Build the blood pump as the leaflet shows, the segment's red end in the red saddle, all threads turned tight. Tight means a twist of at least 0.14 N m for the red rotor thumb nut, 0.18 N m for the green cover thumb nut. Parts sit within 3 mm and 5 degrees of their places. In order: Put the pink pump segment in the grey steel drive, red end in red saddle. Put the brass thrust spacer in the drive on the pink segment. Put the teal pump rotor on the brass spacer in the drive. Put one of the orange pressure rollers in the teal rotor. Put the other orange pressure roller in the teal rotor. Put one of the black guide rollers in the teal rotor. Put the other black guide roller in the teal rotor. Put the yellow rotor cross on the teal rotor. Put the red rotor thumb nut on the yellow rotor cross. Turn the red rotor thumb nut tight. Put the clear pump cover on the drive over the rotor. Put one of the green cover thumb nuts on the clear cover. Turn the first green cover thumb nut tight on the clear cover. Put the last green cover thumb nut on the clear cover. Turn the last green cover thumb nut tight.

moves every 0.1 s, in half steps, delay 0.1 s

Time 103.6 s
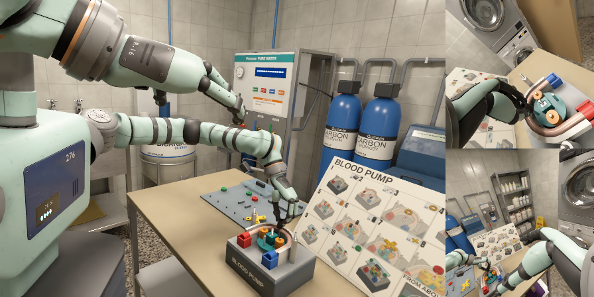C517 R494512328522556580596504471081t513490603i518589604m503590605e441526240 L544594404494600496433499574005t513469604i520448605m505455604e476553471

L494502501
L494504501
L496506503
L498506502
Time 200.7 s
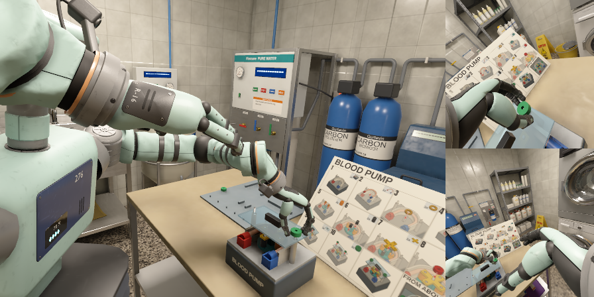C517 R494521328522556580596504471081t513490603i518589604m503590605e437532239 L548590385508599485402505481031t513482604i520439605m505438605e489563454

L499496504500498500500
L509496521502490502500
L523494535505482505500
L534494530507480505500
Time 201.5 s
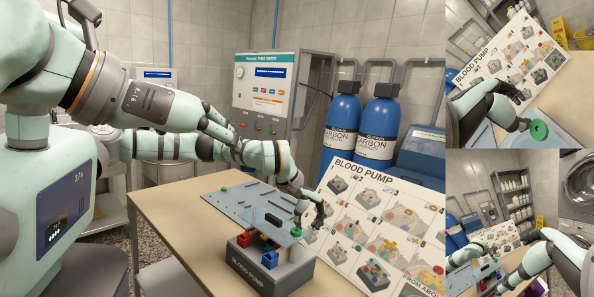C517 R494521329522556580596504471081t513490603i518589604m503590605e438532239 L558590388503600493409500459030t509481604i520439605m506438605e493558442

L467498462509478505500t505500500
L457496492508478503500t502502500
L458496520506480503500t500502500
L473498538503488504500t498502500
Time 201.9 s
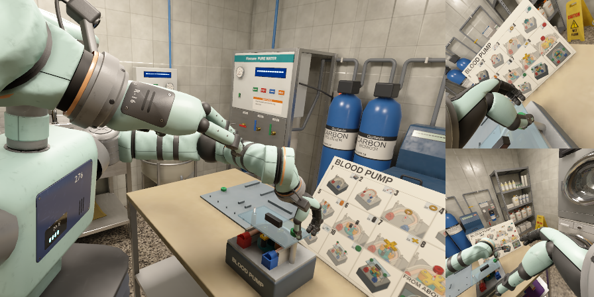C517 R493521328522556580596503471081t513490603i518589604m503590605e437532239 L551590385501600500417500444031t516482604i520439605m506438605e494554438

L492498545t496502500
L515498540t495498500
L536498527t496494500
L542498496t499492500
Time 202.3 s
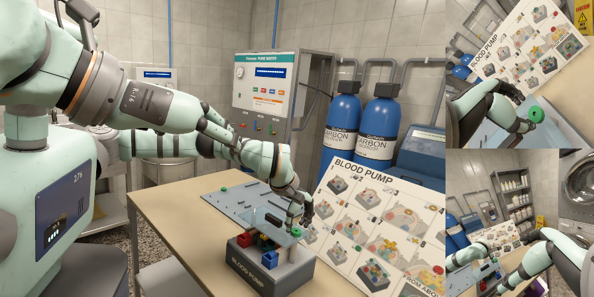C517 R493521328522556580596503471081t513490603i518589604m503590605e438532239 L553590392500600500418499443037t509488605i520439605m506438605e493555442

L534498467t502492500
L504498451t505496500
L474498453t505500500
L457496483t503503500
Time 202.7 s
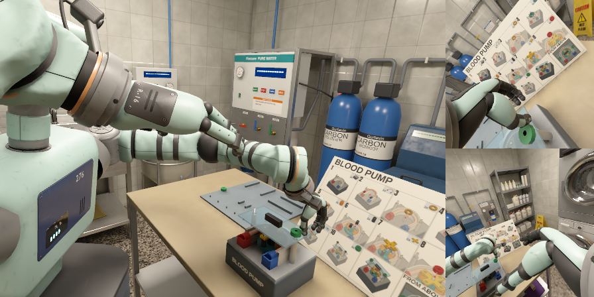C517 R494522328522556580596504471081t513490603i518589604m503590605e438532239 L557590385499600500418499443026t512476604i520439605m506438605e495555434

L456496518t501505500
L471498538500500500500
L490498546t495504500e494510533
L515498540t494499500
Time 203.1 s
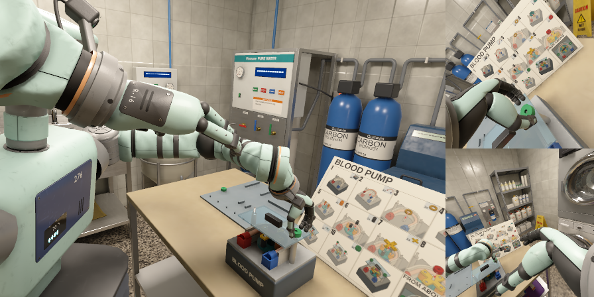C517 R493521328522556580596503471081t513490603i518589604m503590605e438532239 L549590389500600500418500443037t516488605i520439605m506438605e494555441

L538498527t495495500
L544500496t499492500
L534500467t502492500
L504498453t506495500
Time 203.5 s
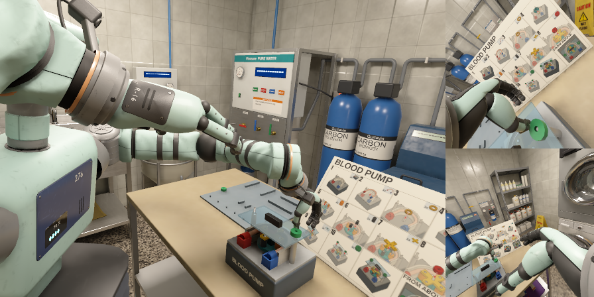C517 R494521329522556580596504471081t513490603i518589604m503590605e438532239 L558590390499600500418499443030t507480604i520439605m506438605e494556436

L474498455t507499500
L455498482t506504501
L454496516t503506501
L471496538t500505501
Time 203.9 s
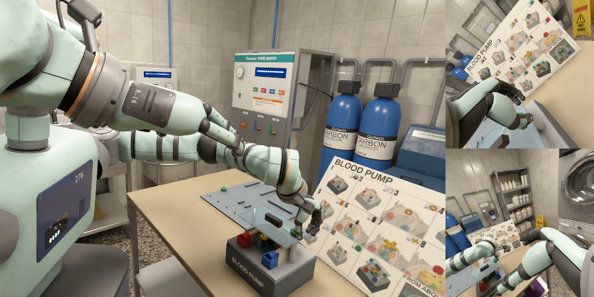C517 R494521327522556580596504471081t513490603i518589604m503590605e437532239 L551590385500600500418500443029t518480604i520439605m506438605e494555437

L492498545t495504500
L517498540t493499500
L538498527t494494499
L542498498t498491499
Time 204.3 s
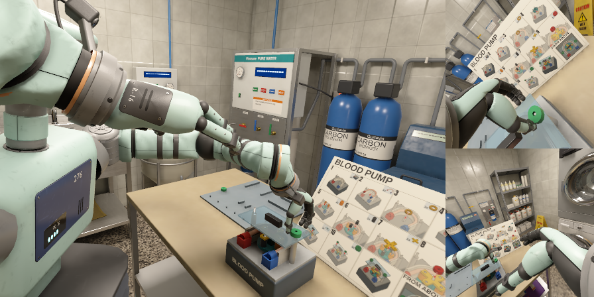C517 R493521328522556580596503471081t513490603i518589604m503590605e438532239 L553590392500600500418500443039t509490605i520439605m506438605e493556441

L534498469t502491499
L504498453t506494500
L474498453t507499501
L457498482t506503501
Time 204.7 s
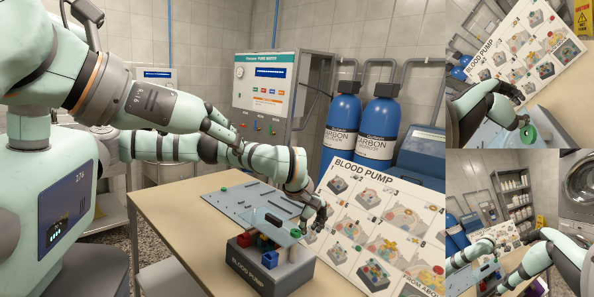C517 R494522328522556580596504471081t513490603i518589604m503590605e438532239 L556590384499600500418500443024t512475603i520439605m506438605e495556433

L455498512t503507501
L472496520t500505501
L490498513t496505501
Lt495503500
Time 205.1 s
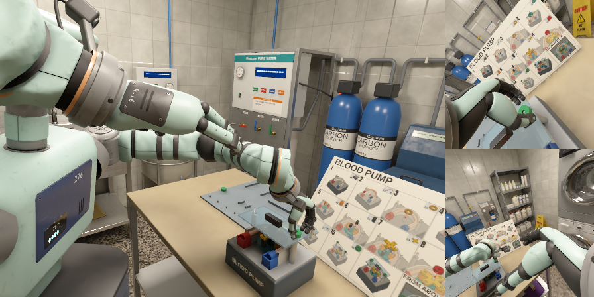C517 R493521328522556580596503471081t513490603i518589604m503590605e438532239 L550590386500600500418500443033t517484605i520439605m506438605e494555438

L498498502t494501500
L499496504t495499500
L497496521t496498500
L499496536e495512525
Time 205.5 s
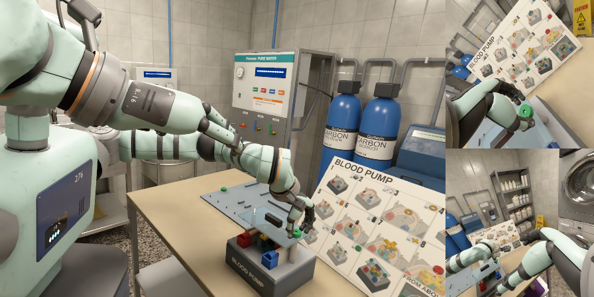C517 R494521328522556580596504471081t513490603i518589604m503590605e438532239 L550590387500600500418500443035t512486605i520439605m506438605e494555440

L517496536t499496499
L536498526t500495499
L540498495t502495499
L530498466
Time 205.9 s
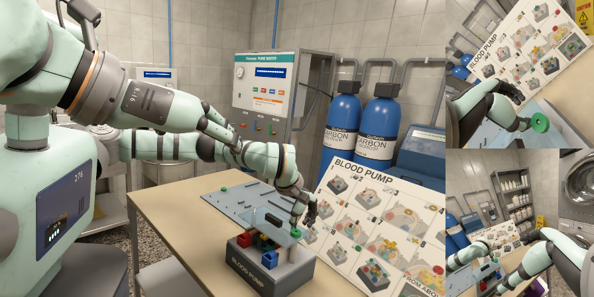C517 R494521329522556580596503471081t513490603i518589604m503590605e438532239 L556590392499600500418499443031t509482604i520439605m506438605e494557439

L502496453t503499500
L472496457t503502501
L456496486t502504501
L457496512t501504501
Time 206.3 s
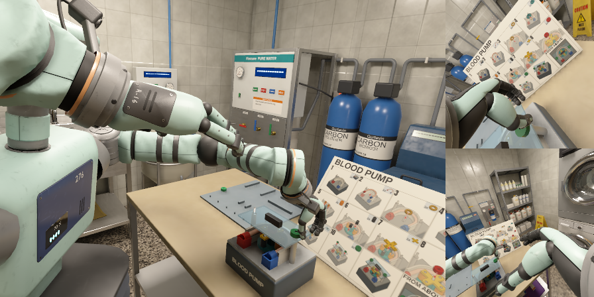C517 R494521328522556580596504471081t513490603i518589604m503590605e437532239 L553590384500600500418500443030t514481604i520439605m506438605e495557434

L483498508t499503500
L506498499
L495496523t497501500
L472496548t498499500
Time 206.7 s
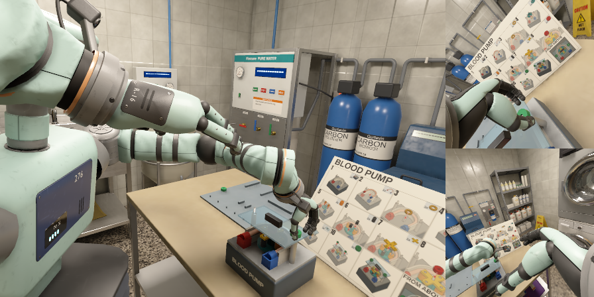C517 R494521328522556580596504471081t513490603i518589604m503590605e438532239 L551590386500600500418500443035t516486605i520439605m506438605e494556437

L458496530t495497500
L458498491t496494499
L490498455t500498500
L526496440
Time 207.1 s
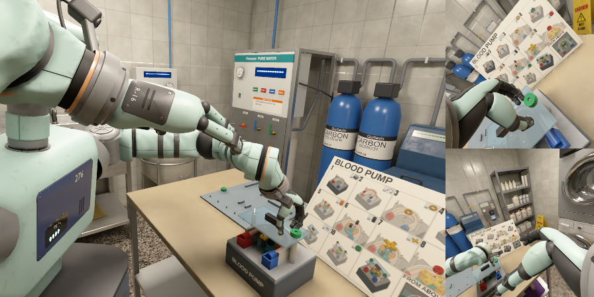C517 R493521329522556580596503471081t513490603i518589604m503590605e437532239 L545590386500600500418500443033t511483604i520436605m506438605e494555439

L538498469e506518453
L530498512
L503498550
L473496566
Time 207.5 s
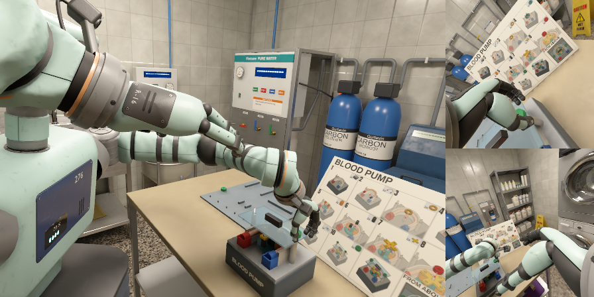C517 R494522327522556580596504471081t513490603i518589604m503590605e438532239 L551591385499600500418500443034t515485605i520438605m506438605e494557437

L456496536
L460498489t497495499
L493498450
L526498438t500499500
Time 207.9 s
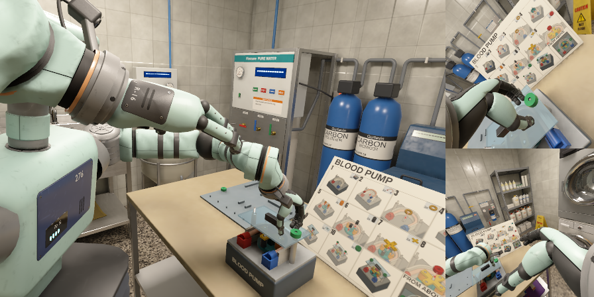C517 R493521329522556580596503471081t513490603i518589604m503590605e438532239 L545591386500600500418500443033t512483604i520436605m506438605e494555439

L536496469
L530496514
L503496552m500502500
L472498564e488512564
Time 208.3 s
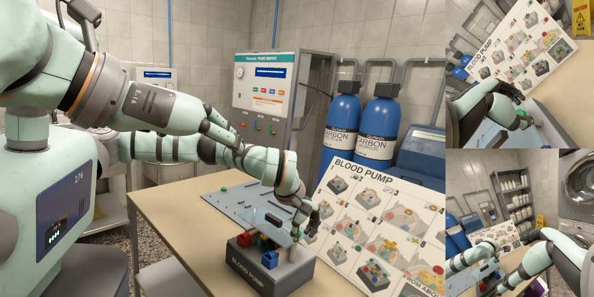C517 R494522327522556580596504471081t513490603i518589604m503590605e438532239 L551591385500600500418500443034t515485605i520438605m506438605e494556437

L458498534
L460498489t497495499
L492496453t499499500
L524498436
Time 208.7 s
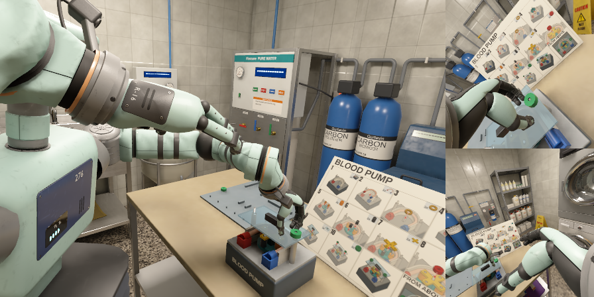C517 R494521329522556580596503471081t513490603i518589604m503590605e437532239 L545591386500600500418500443033t512483604i520436605m506439605e494556439

L522498455
hold
L496496499m500504499
Lm500503499
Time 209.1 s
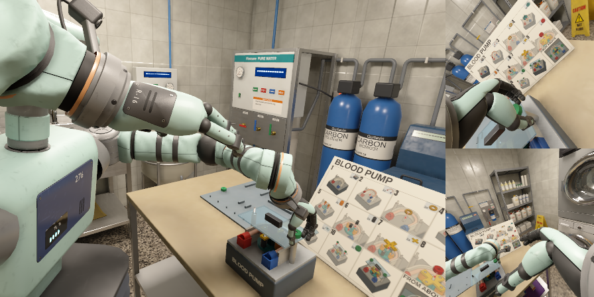C517 R494522328522556580596504471081t513490603i518589604m503590605e437532239 L549591379500600500418500443033t512483605i520438605m506437606e495556432

hold
hold
L512496517m499504499
L523496533
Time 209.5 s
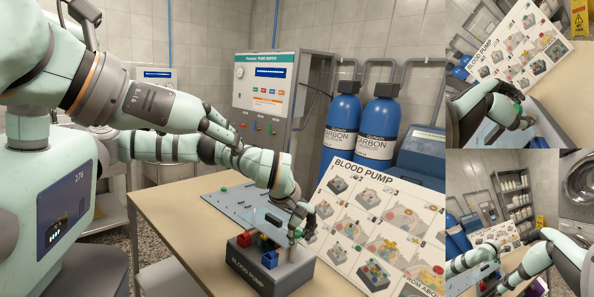C517 R494521328522556580596504471081t513490603i518589604m503590605e437532239 L550591381500600500418500443032t512483605i520438605m506439605e495556433

L501498554m499501500
L474496562m500499500
L458496532m500498500
L458498489t497495499e500498500
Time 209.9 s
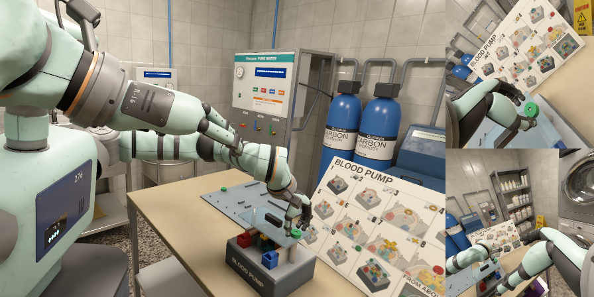C517 R494521328522556580596504471081t513490603i518589604m503590605e438532239 L547591390500600500418500443033t513485605i520438605m505439605e493556443

L492498453t499498499
L526498440
L538498469
L530496512m501503500
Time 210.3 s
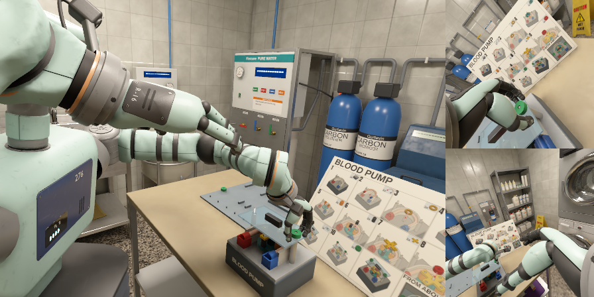C517 R494521328522556580596504471081t513490603i518589604m503590605e438532239 L550591381499600500418500443033t512483604i520438605m505437605e495557433

L501496550
L472496564
L458496534t499498500
L460496489t498496500
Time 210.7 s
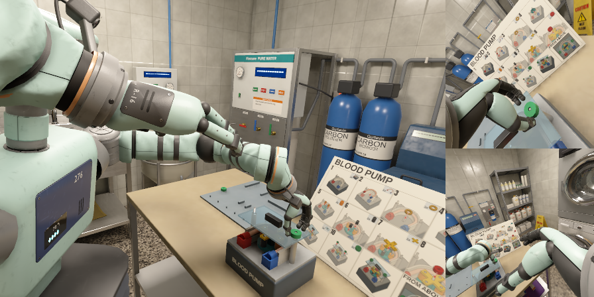C517 R493521328522556580596503471081t513490603i518589604m503590605e438532239 L546591390500600500418500443033t513484604i520438605m506439605e493557443

L492496453t500499500
L524498438
L530498466e506516453
L517498504
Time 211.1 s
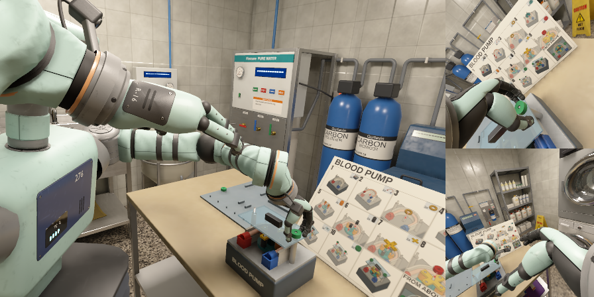C517 R494521328522556580596504471081t513490603i518589604m503590605e438532239 L549591381499600500418500443033t513483604i520438605m506437606e495557433

L499498524
L486496528
L486498518
hold
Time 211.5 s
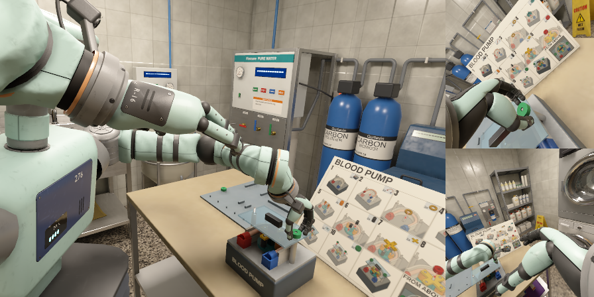C517 R493521328522556580596503471081t513490603i518589604m503590605e437532239 L548591385500600500418500443032t513483604i520438605m506439605e494557437

hold
Lt500498500i500502500m500503500
L498496502t500496500i500504500m500505500
Lt500496500i500504500m500505500
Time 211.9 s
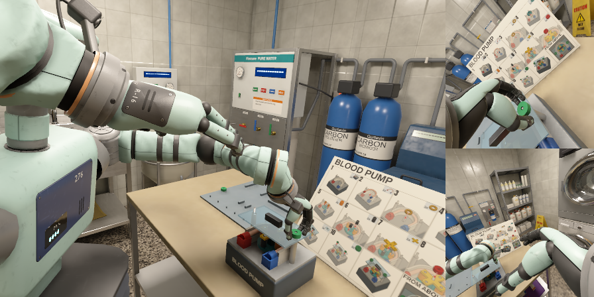C517 R494521328522556580596504471081t513490603i518589604m503590605e437532239 L548591385500600500418500443028t513482604i520440605m506441605e494557437

Lt500496500i500504500m500505500
Lt500496500i500504500m500505500
Lt500499500i500504500m500505500
Lt500501500i500504500m500501500
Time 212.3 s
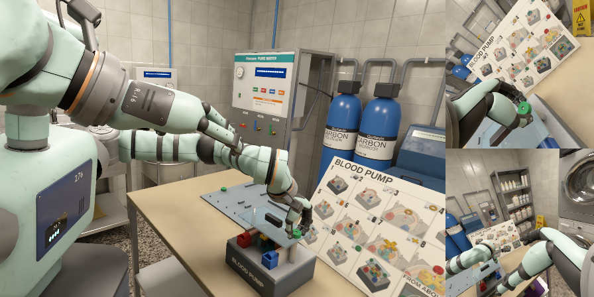C517 R494521328522556580596504471081t513490603i518589604m503590605e437532239 L548591385500600500418500443021t513479605i520445605m506446606e494557437

Li500505500
Lt500493498i499502499m499504498
Lt501483495i498506497m499509496
Lt502480494i498508497m499511496
Lt501482495
L496496503500504500500
L496496503500532500500
